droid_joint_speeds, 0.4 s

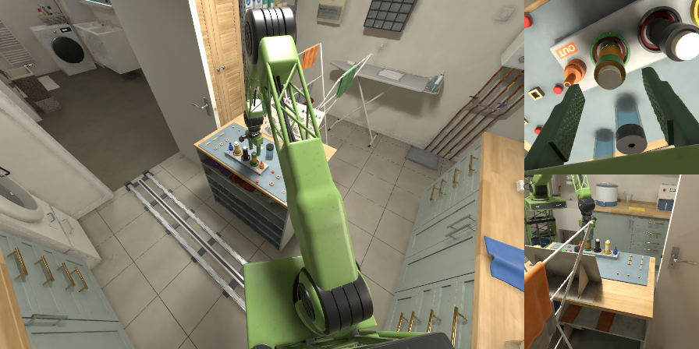R joints -8 51 104 0 25 66, 857 113 979, 0 0 -100, 84 54 0, 63. Torso joints 842. Base. Head -8 50. Camera 16 184 1759, 64 -9 -77, -14 -99 0

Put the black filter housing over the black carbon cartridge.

[0.09, 0.01, -0.09, 0.00, 0.08, -1.25, 0.39, 0.000, 0.000, 0.000, 0.000, 0.00, 0.00]
